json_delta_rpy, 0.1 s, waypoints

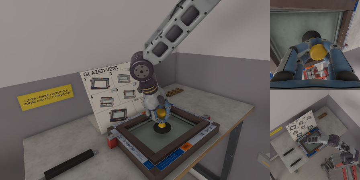R 601 427 88, 15 -33 -93, 37 -85 36, 0, tips 19 -2 142, 18 7 146, -18 7 145, -18 -3 144. Base. Camera 106 626 429, 91 -18 -37, -21 -98 -6

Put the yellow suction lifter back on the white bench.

{"arm": {"position": {"x": -2.3, "y": 6.1, "z": 5.4}, "rotation": {"roll": 1.4, "pitch": 0.2, "yaw": 0.5}, "thumb": {"thumb_x": 0.3, "thumb_y": 20.3, "thumb_z": -14.2}, "index": {"index_x": 0.0, "index_y": -44.4, "index_z": -33.8}, "middle": {"middle_x": 0.0, "middle_y": -40.2, "middle_z": -31.4}, "ring": {"ring_x": 0.0, "ring_y": 35.5, "ring_z": -27.8}}, "base": {"forward": 0.0, "left": 0.1, "turn_left": 0.1}}
